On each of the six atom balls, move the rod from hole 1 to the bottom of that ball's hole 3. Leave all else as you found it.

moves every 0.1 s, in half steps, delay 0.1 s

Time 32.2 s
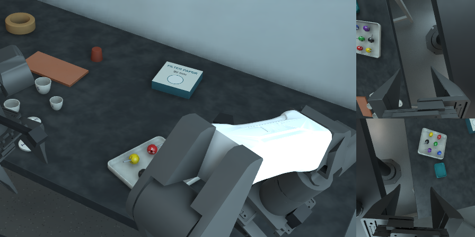C538 R532672419472589536563489577075 L450686439525597504444518419075

hold
R496506513503490494500 L509500508501504496500
R490516534504476484500 L525498520501510490500
R482526560506462476500 L545494534504516481500
R474532580509450467460 L562492545505522474463
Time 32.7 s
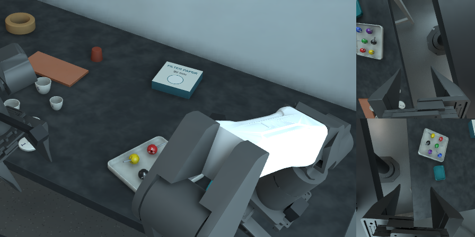C538 R531674423473590535555484582075 L453686441529596504442521422075

R469536592512442464460 L571490553508524471500
R468540599513438463460 L575488557509526470500
R468544601514438461478 L575488557512526470500
R469546600514438461500 L571490556515528470500
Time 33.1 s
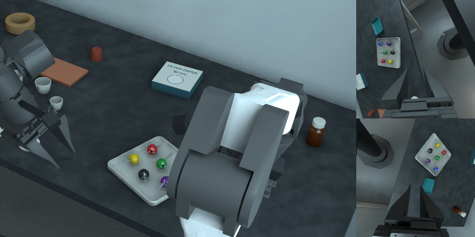C538 R525681440481592533516469594018 L466684451546589503436536432038

R469544600514438464500 L568492556517528470500
R468540601514438464500 L568490556519528471500
R466540603516440463500 L567490555520526472500
R465540602517442464500 L564490555522526471500
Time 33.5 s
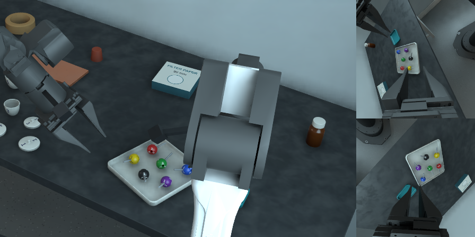C538 R519689459489592537471462588018 L478683461562578503434555449038

R466546597517442464500 L564492555525526471500
R469556594519442465500 L564492557526526472500
R474558580516448468500 L558494552525522477500
R482552560513458474500 L549494541521518481500
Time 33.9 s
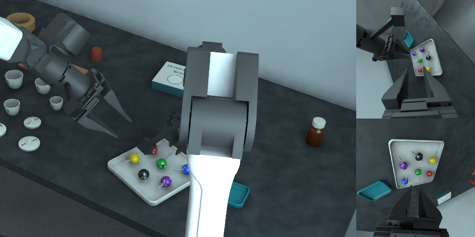C538 R513698477495590544433464565018 L490681472575566503438572469038

R490534537509474484500 L532496527514512485500
R496518519504488493500
hold
hold
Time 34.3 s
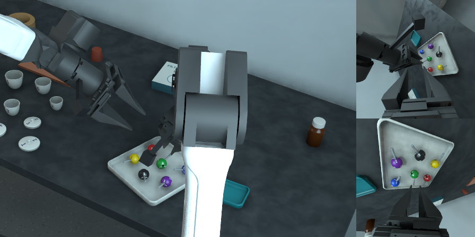C538 R511704483496588548421468553018 L495681476580560503442579479038

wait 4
R506510503
R509520503501498501500
R502528504
R496532507501500501500
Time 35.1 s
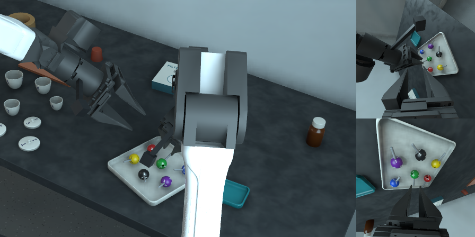C538 R512705484495588548421467552018 L495681476580560503442579479038

R496526507
R497518506
R499510504
hold
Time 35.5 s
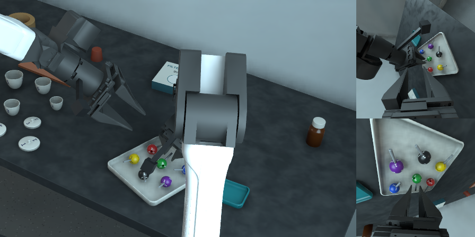C538 R511709485495587548421467552018 L495681476580560503442579479038

hold
R499502501500500500482
hold
hold
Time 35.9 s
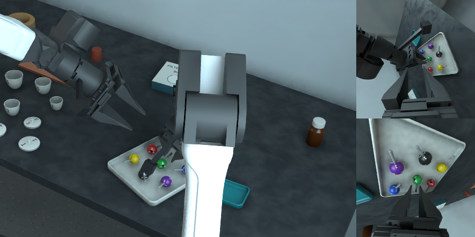C538 R511710485495588548421467552011 L495681476580560503442579479038

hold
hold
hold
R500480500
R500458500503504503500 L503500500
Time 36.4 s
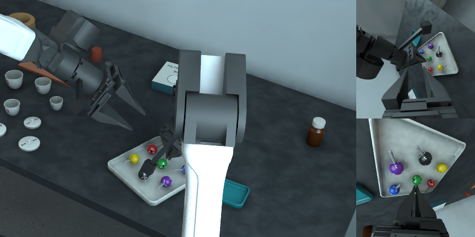C538 R511710485495587548421467552003 L495681476580560503442579479038

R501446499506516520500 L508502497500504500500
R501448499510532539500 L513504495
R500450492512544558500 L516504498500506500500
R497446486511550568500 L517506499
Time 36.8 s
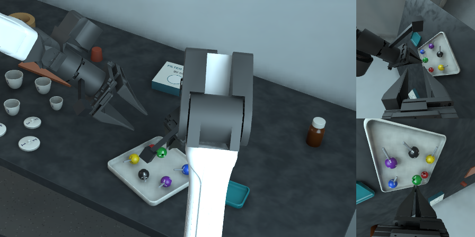C538 R511701484488584553435453560004 L497681476580560502442579480038

R494444480508548573500 L517506499500506500500
R492446476505544573500 L517506499500506500500
R492454479503536564500 L514506500
R495462482503526549500 L510506498499504501500
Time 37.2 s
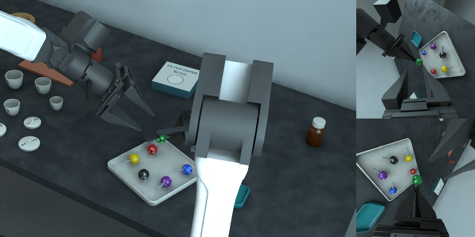C538 R510692480469572563483431570003 L500682477580559500442579482038

R497476489502514530500 L506504497
R498488496502506513500
hold
R499494501
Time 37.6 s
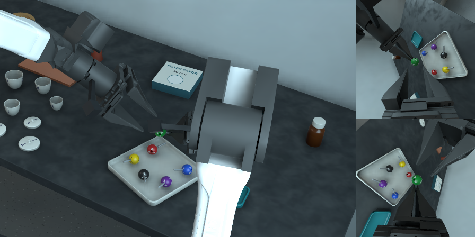C538 R510689478464565566502429571003 L501682477580560499441579482038

hold
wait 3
L508508494500502503500
L517514491503502506500
L525518491506502508500
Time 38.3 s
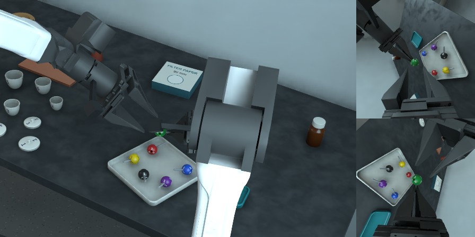C538 R510688478464565566501429571003 L502683476580560499440578482038

L527520492506504508500
L522518494504504507500
L515514495503502506500
hold
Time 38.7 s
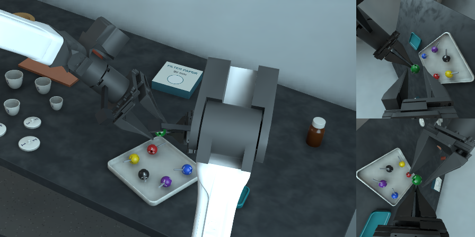C538 R510688478464565566501429571003 L507685475577563499437576486038

hold
hold
L500504500500500503462
hold
hold
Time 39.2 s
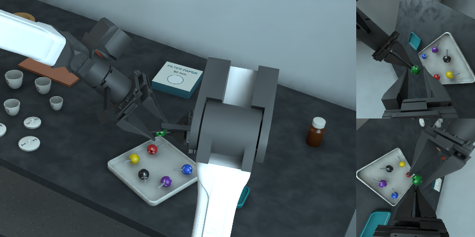C538 R510688478464565566501429571003 L507686475577564500436576486033

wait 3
R511504502501504496500 L494500497499502501500
R523510505500506492500 L489498495496502502500
R530512509500508489500 L488500489494504503500
R536512512501512487500 L487502485493504504500
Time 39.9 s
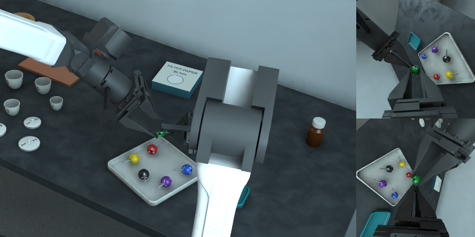C538 R511689478464566566501429571003 L507685475577564500436576486021

R541514514501514484500 L485504483492506506500
R543516516499516483500 L484506482
R546516518499516483500 L482506481490506507500
R547516520501518482500 L482506478
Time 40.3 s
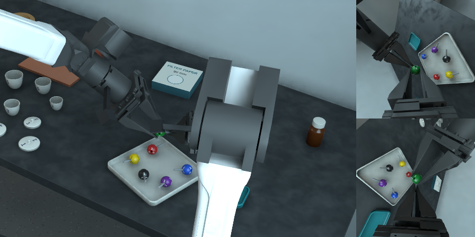C538 R512689479464566566501429571003 L507685475577564500436576486021

hold
hold
hold
hold
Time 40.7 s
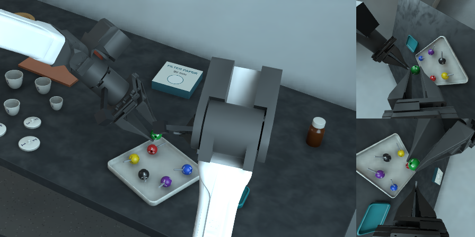C538 R517691481474568569501429570003 L505686473575566496434573484021

R510498510500490492500 L498496496520518497500
R515494517501478482500 L501496499545532496500
R516486526502466474500 L500496506569548494500
R517482535503458467500 L497496509586558493500
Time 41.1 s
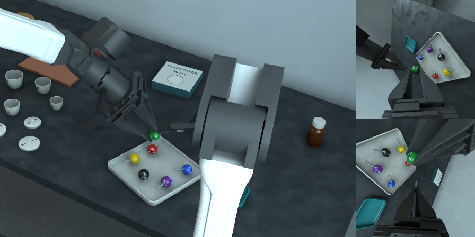C538 R519690483473569567490429570003 L505686473575566498434575506021

R511478541503452465500 L493494513595562493500
R503478541503452462500 L489492514599562494500
R494478541503450462500 L489490514600560495500
R484478540503448465500 L490488513600560498500
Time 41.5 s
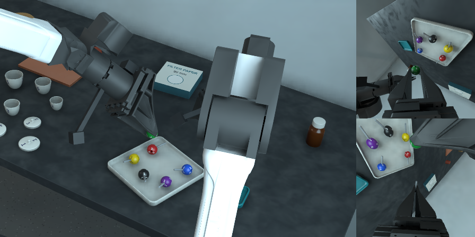C538 R520685491471574561454434559003 L503686475578562506452553570021

R476480535503448465500 L493488513602558500500
R467482529505448466500 L498490511602556503500
R460484520505446466500 L502492510603554504500
R455486510505444466500 L506492508603552507500
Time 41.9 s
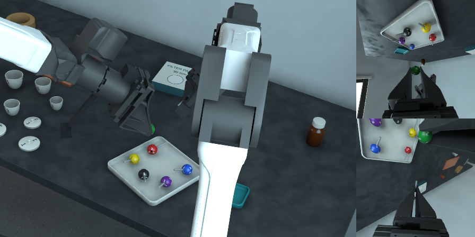C538 R515681497469579553424446536003 L502685477582556515486495599021

R452490499505444466500 L511496505605550508500
R453496489506444467500 L516498504605548511500
R454500479506442470500 L518498501605546511500
R459502470506442470500 L520496499606544512500
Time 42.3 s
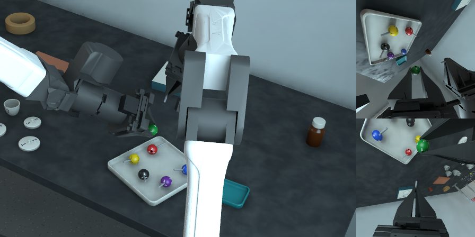C538 R506679497469583545407463503003 L504685478584549523518434573021

R468506464506442470500 L517498499607542515500
R476510461509442470500 L514498500605538517500
R486508465508450477500 L510498501588530514500
R495506470505462483500 L507498501567522511500
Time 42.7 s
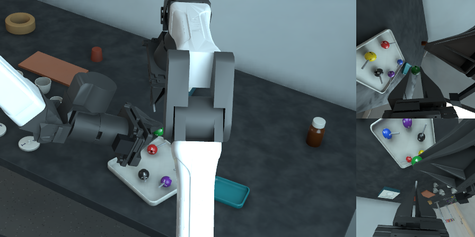C538 R500681491469587537408481466003 L507684477587539530538408509021

R499504483504476490500 L503500500538512506500
hold
L499500501506500500500
hold
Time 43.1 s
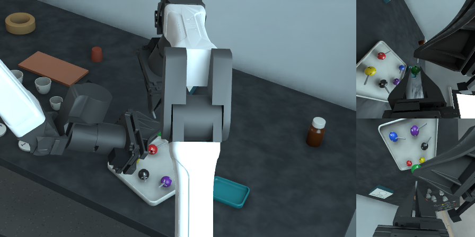C538 R500682487469589534412487454003 L507684477588535532541410485021

hold
L501500501
hold
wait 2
R503496500503500500500
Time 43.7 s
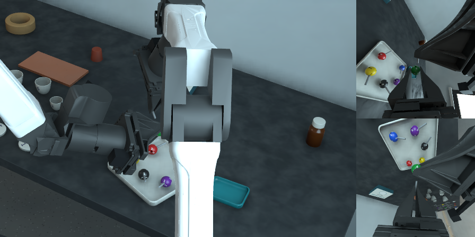C538 R500682487469589534412487454003 L507685477588535532541410485021

R506498497
R506502497501500501500
R507504496
R507504496501500501500
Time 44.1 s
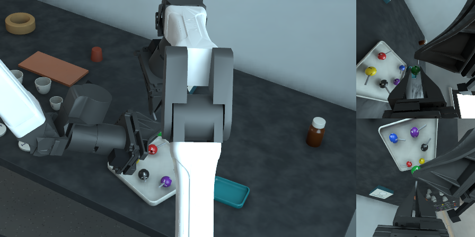C538 R501682487468588534412487454003 L507685478588535532541410485021

R507504496
R506504497
R504502496503500500500
R504502493
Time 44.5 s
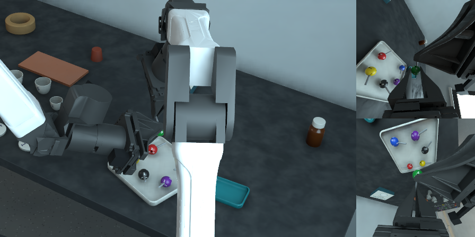C538 R502683485468588534412486454003 L507685477588535532541410485021

R504502490
R505504489
R505506486
hold
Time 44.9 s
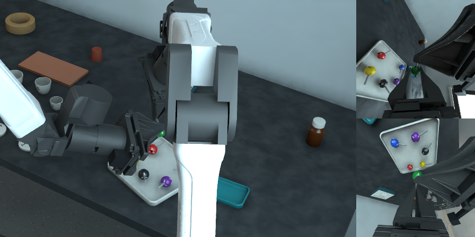C538 R502684484468587537412487454003 L507685477588535531541410485021

hold
R503502491
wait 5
R502504489491502497500 L497490509
R501508484487504496500 L496484516504494496500
R508512469483504495500 L492478523505490494500
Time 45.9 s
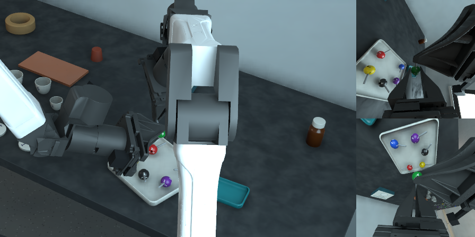C538 R502684484468588536412487454003 L507684477588535531541410485021

R515516451477504492500 L488472533510484493500
R518520434470502491500 L484464543512480490500
R522524419463502490500 L479454552515474487500
R524524404457502490500 L476446557518470487500
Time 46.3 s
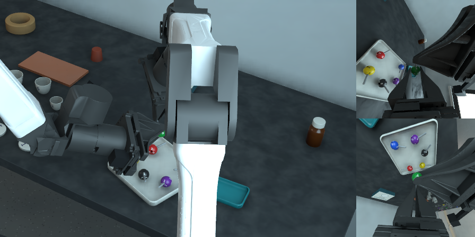C538 R503685483470589534411487456003 L507684478588535532541410485021

R526526390453504489500 L474440563521466484500
R528526383449504487500 L471436569522464482500
R527526380447504486500 L468434572522460482500
R526524385 L468434572
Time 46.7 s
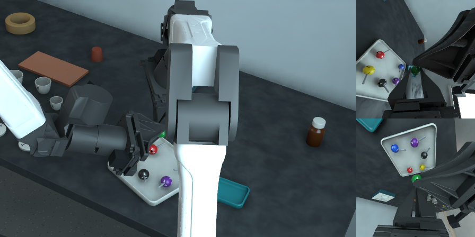C538 R504685481470590533411487456003 L507684478588535533541410485021

R525522386449502487500
L467434573
hold
R522522395450502489500 L468440569519464482500
R509516429467502494500 L479464546514476488500
R498510468484500499500 L491490519504490496500
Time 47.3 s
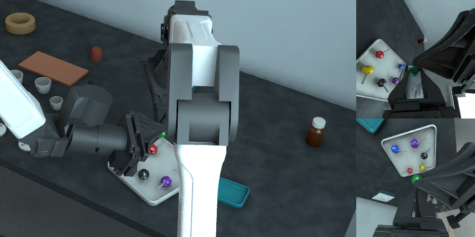C538 R504685481470590533411487456003 L507684478588535533541410485021

R490502499499500504500 L500506497497500500500
R488494524509500505500 L506516481493508504500
R489494523510500504500 L506516479493508504500
R492492523
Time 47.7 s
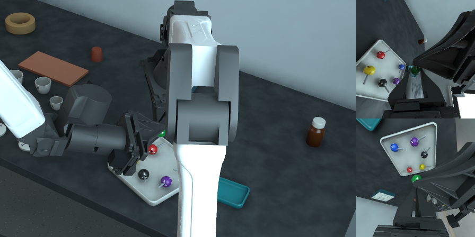C538 R503685483469588535412486455003 L507685477588535530541410485021

hold
L502514489496506504500
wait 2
R503496506504500501500 L500500497499502501516
R508500494499502499500 L495488506501496499500
R505502491 L480484492
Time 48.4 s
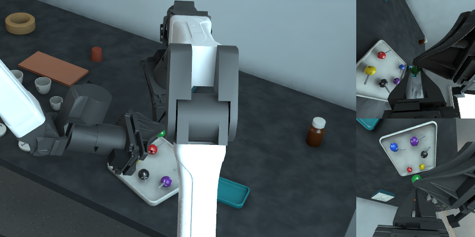C538 R503685483469588535411486456003 L507685477588536530541410485023

R505504494500498497500 L461484477494496497500
R500512497507480487500 L434484482474492492500
R496522502515460473500 L415486497453484486500
R497530500520446464500 L404486509440480482500
